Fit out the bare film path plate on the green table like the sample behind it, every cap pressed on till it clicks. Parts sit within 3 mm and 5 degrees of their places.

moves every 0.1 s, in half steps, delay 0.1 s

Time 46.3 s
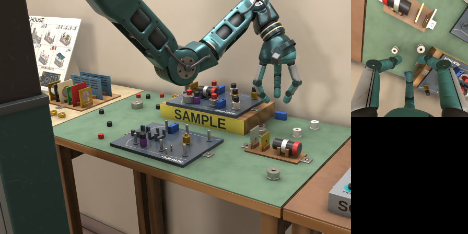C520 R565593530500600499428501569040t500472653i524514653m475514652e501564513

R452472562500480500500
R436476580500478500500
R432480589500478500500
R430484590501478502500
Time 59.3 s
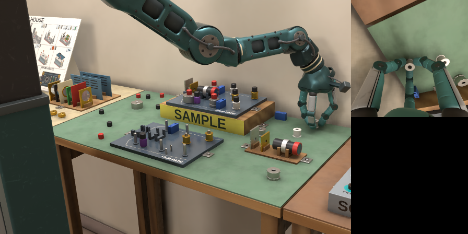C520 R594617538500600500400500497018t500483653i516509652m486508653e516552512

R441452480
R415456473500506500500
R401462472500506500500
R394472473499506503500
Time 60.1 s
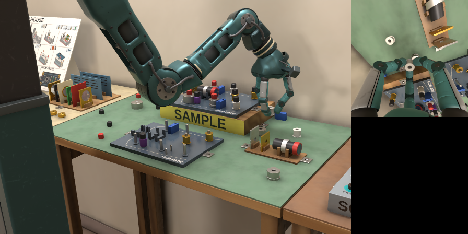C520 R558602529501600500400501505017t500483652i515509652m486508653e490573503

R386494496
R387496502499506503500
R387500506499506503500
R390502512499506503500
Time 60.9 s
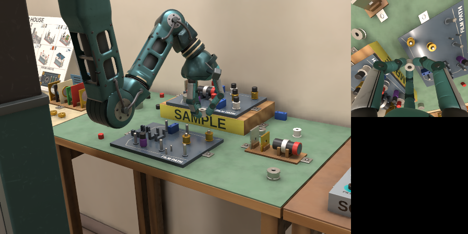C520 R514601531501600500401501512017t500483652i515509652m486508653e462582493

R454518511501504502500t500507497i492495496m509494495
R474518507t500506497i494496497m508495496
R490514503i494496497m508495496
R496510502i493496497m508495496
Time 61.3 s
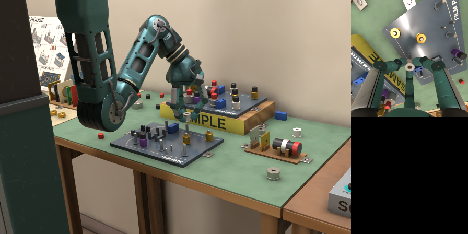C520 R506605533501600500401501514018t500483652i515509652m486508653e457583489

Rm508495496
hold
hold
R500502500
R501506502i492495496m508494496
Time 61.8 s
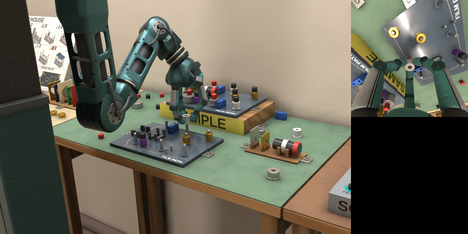C520 R505606533500600500401500514018t500483652i516509652m486508653e457583488

R501510502m509494495
R501510502t500507497i492494495m509494495
R500512500i492494496m509494495
R500512500i492494496m509494495
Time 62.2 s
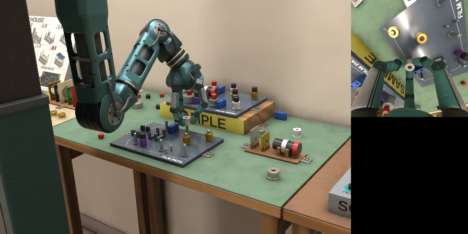C520 R505608533500600500401500514017t500483652i515509652m486508653e457583488

R500512500
R500512500
R500512500
R500512500
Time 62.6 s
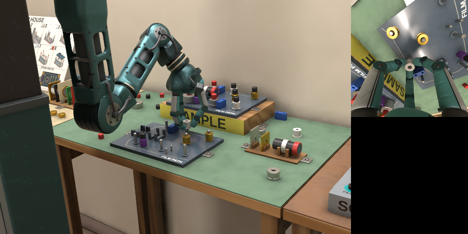C520 R506610533500600500401500514017t500483652i515509652m486508653e456583487

R498512501
R500512500
R500510500
R500512500i491494495m509493495
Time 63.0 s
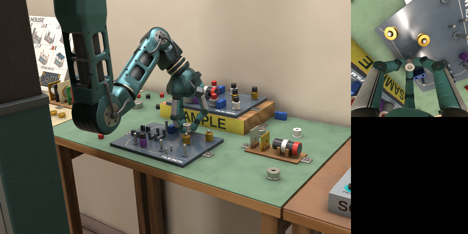C520 R506613533500600500401500514017t500483652i515509652m486508653e455583485

R498512501i491494495m510493495
R500508500i491494496m509493495
Rt500508497i491494496m509493495
Rt500508496i490493495m510493494
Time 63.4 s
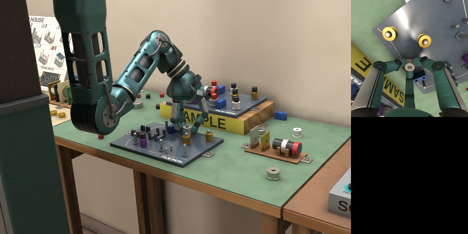C520 R505615533500600500401500514017t500483652i515509652m486508653e455583485

Ri490493494m511493494
Rt500508497i491494495m510493495
Rt500503499i496497498m504497498
R500498500t500499500i500500501m499500500
Rt500499500i501501500
R500498500t500498500i502501500m499501500
R503488501t500498500m498501500
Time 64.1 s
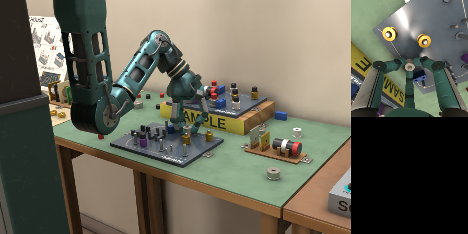C520 R505614533500600500401500514020t500482652i516509653m485509653e455583485

R506474499t500496500i503502500m497502500
R528464494t500492500i507504500m492505500
R556460486502500499500
R584460482i504502500
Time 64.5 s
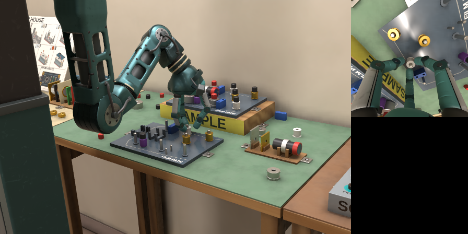C520 R508610532500600500401500514028t500478652i520511652m482511653e456583487

R600466482503500496500
R608474489
R608480498503498496500
R609484512503498496500
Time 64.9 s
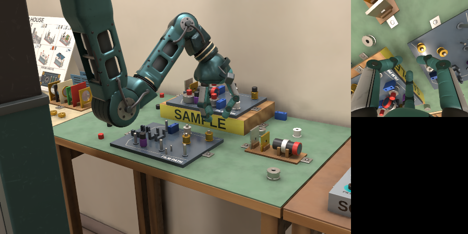C520 R527603529501600502401501514038t500473652i523514652m476514653e467581495

R608488523503498496500
R604492537503500496500
R599496549503500496500
R591500562504498495500
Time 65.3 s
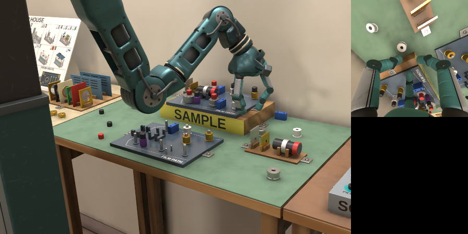C520 R550600534503600504401502513038t500473652i523514652m476514653e483576503

R584504571
R573506576504500495500
R562510576
R546516568503498496500
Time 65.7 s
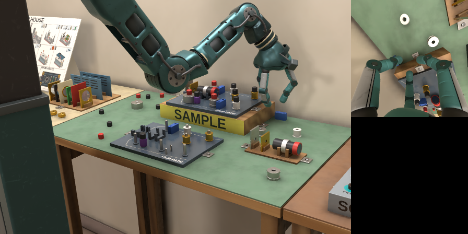C520 R568601547504600506401503513038t500473652i523514652m476514653e496567513

R534520554503498496500
R520528537503500496500
R508538519
R500536504
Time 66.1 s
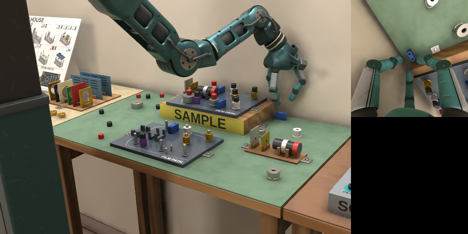C520 R576605559506600507401505512038t500473652i523514652m476514653e502561519

R497526499
R497518499
hold
R496510500m496502501
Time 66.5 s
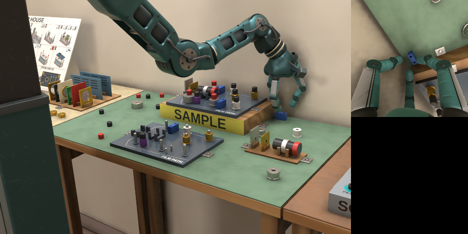C520 R577609559507599508401506512036t500473652i523514652m479512651e502561519

Rm495503501
Rm494503502
Rm493504502
Rt500501500i499500500m495503503
R494514501t500502499i498499499m498501501
R492524502498498501500t500507498i492495497m505497499
R489534501t500513495i484491493m512493494
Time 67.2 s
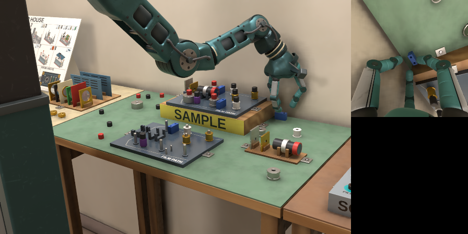C520 R577610559507599509401506513034t500474652i523513652m480512651e502561519

R489542501t500515494i482489491m514492493
R491544500t500496502i504503503m491505505
R493548495m486508509
R494548489m481511511
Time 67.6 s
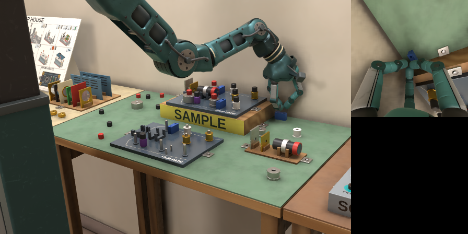C520 R576612561508599511401506512005t500486648i508505646m493504644e501561519

R493550495m480512510
Rm480512509
R489550501m480511508
Rt500503500i497498500m491505504
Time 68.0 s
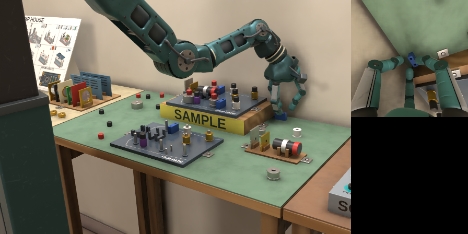C520 R577612559508599513401506512027t500476652i520512653m486508649e502562518

R487550505t500509500i493496501m501500499
Rt500508500m500500499
Ri492495499
R490548499
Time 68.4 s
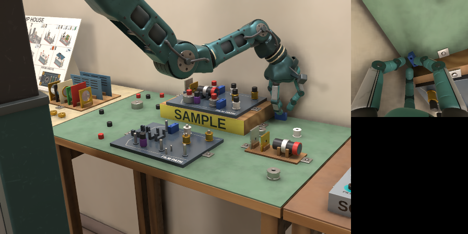C520 R577612560507599514401506512016t500482652i516509654m489506646e502562518

R491548496
hold
Rm496502503
hold
hold
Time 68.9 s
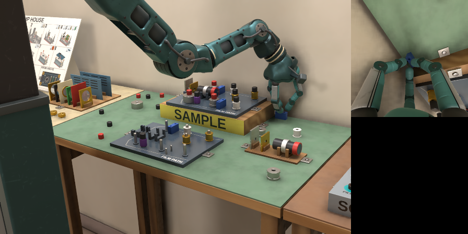C520 R576612560507599513401506512010t500484652i511506652m490506645e502562518

Rm490506503
Rm488507503
Rm487507505
Rm486508506
Rm486508506
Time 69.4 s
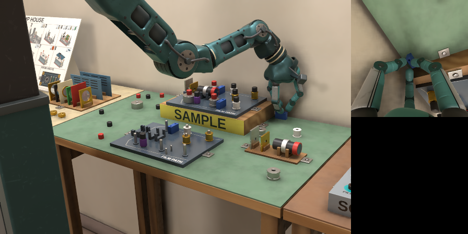C520 R577612560507599513401506512011t500484652i511506652m489507642e502562518

Rm486508506
hold
Rm489506505
Rm491505505
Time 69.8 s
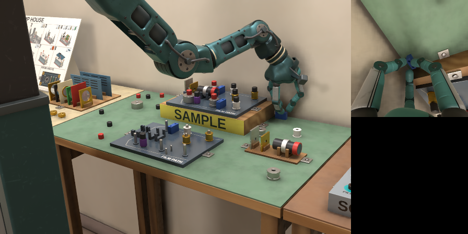C520 R577613559507599513401506512013t500484652i511506652m486508642e502562518

Rm494504504
Rm496502504
Rm498501503
Rm499501503
Rm498501503
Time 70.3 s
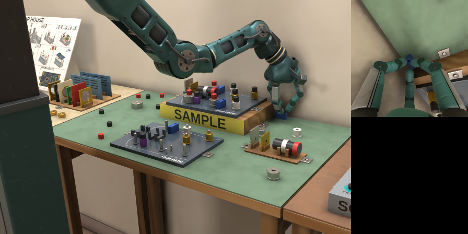C520 R577613560507599513401506512011t500484652i511506652m489506640e502562518

hold
R491542496t500495500i507504500m492505511
R490530494t500494500i509505500m490506514
R490516494m488507515
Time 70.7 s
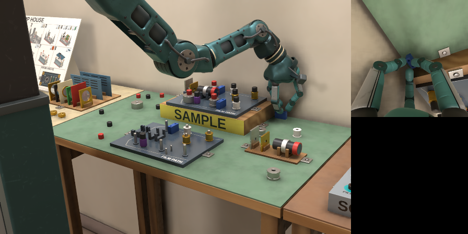C520 R577612560507599513401506512013t500482652i513507652m491505642e502562518

R491508496492502502500m485509513
R490498499495506503500m485508510
R490492499499514503500m486508507
R493490499506522503500m488507504
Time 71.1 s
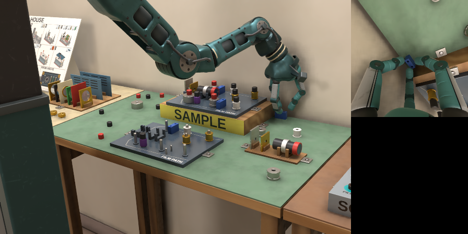C520 R577611559506599511401504516027t500478652i519511652m482510655e502562518

R497494499511528503500m489506502
R500500496514532504500
R502504495514532504500m495503500
R503508494511530503500m501500498
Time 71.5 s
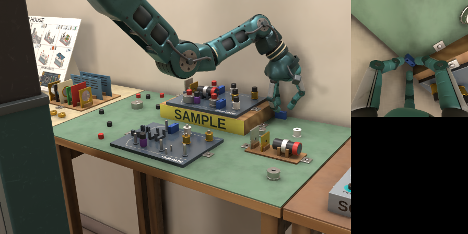C520 R576610558506598518407499536035t500478652i519511652m472516657e502562518

R503506494508522502500m507496496
R503504496506514503500m508495496
R499504498504508503500
R500502500
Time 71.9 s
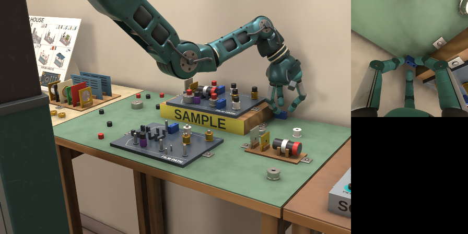C520 R577611557507597523413495549030t500478652i519511652m478512654e502562517

hold
hold
R502500504502488495500
R507500508504478491500
R509504509506476490500
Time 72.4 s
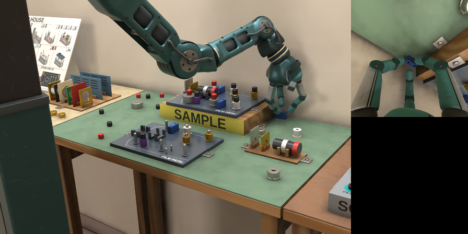C520 R577611558507597523412495547029t500478652i519511652m480511653e502562517

R508508507505480493500
R505516504503488496500
R501522502
R500522500
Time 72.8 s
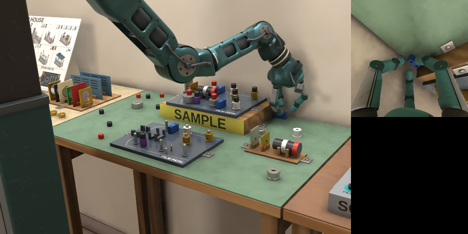C520 R579613559509596528406499534029t500478652i519511652m480511653e501564515

R500518500
R500512500
hold
hold
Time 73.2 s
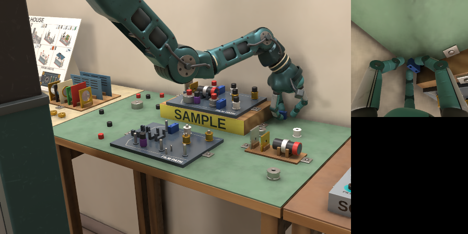C520 R579616559509596528406499534029t500478652i519511652m480511653e501564514

R500502500
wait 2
Rt500504501i500500501m503498501
Ri497498501
Rt500505500
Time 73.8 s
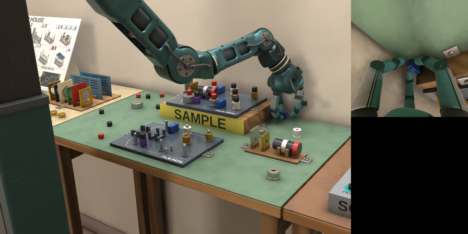C520 R579617559509596528406499534026t500479653i519511652m481511653e501564514

Rt500504499i498499500m504498499
Rm505497499
Ri499499500
Rm503498499
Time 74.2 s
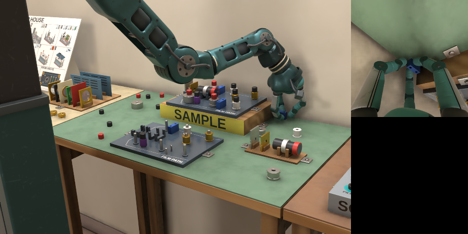C520 R579617559509596528406499534018t500484652i516509652m485508653e501564514

Ri498499500m502499499
Rm503498498
Rm504498498
Rm505497498
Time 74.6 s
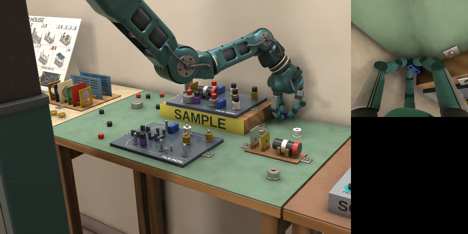C520 R579617559509596528406499534016t500484652i516509653m487507653e501564514

hold
R500498500
R499488498500498500500m503498499
R498472496499496498500
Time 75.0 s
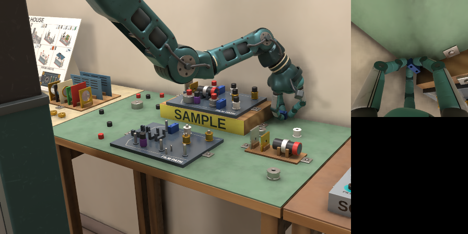C520 R579616559509596528406499534015t500484652i516509653m489507652e501564514

R488452486499492498500
R477436474497488499500
R458434464496480500500
R442440465494474501500
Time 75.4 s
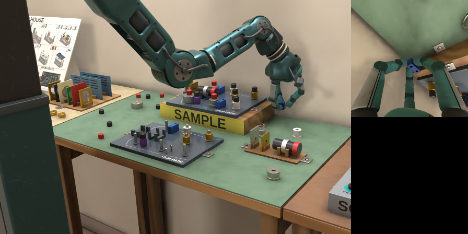C520 R575606555508596527404500527015t500484652i516509653m489507652e499566512

R431458483494470501500
R431476508495470503500
R438498529495472503500
R450512538496476502500
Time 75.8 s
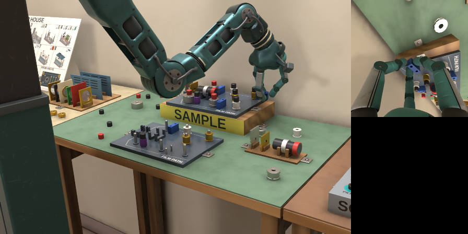C520 R561598553502597524400501507015t500484652i516509653m489507652e493571509

R470520528498484501500
R486522512498492501500
R496516502
hold
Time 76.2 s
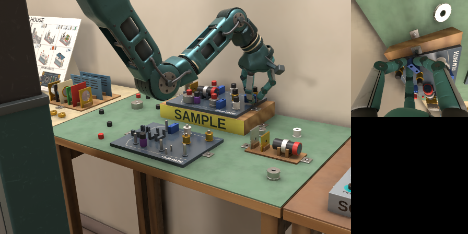C520 R556602558499598522400500497015t500484652i516509653m489507652e489572510

hold
hold
R501498502
R501490502e501492502
R500478500e500478500
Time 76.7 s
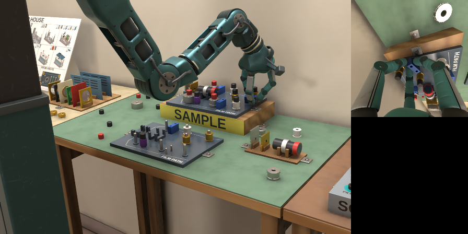C520 R556602558499597522400500497015t500484652i516509653m489507652e489572510

R500464500e500464500
R500452500e503456501
R500446500e504454503
R500450500e503456501
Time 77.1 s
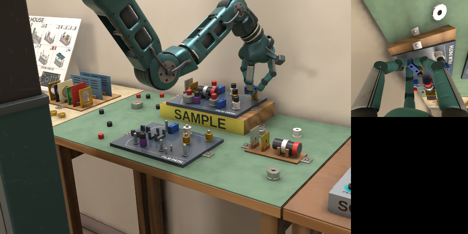C520 R556593558499597522400500497015t500484652i516509653m489507652e489566510

R499458498e500458500
R499460498e499458498
R500458500e500456500
R500456500e500456500
